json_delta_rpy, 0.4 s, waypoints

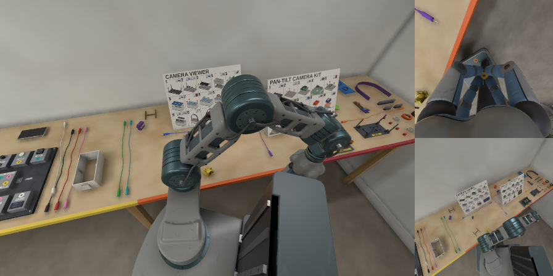R -280 -310 119, 0 0 -100, -25 97 0, 13, tips 0 -16 157, 16 0 157, 0 17 156, -16 0 157. Base. Head -74 50. Camera -39 89 752, 17 -61 -77, -96 -27 0

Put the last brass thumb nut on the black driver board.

{"arm": {"position": {"x": 0.0, "y": -0.1, "z": 0.1}, "grip": 0.00, "thumb": {"thumb_x": 0.0, "thumb_y": 4.2, "thumb_z": -2.0}, "index": {"index_x": -8.0, "index_y": 2.0, "index_z": -4.0}, "middle": {"middle_x": 0.0, "middle_y": -7.7, "middle_z": -3.7}, "ring": {"ring_x": 8.0, "ring_y": 2.0, "ring_z": -4.0}}, "base": {"forward": -9.6, "left": -0.2, "turn_left": 3.0}}
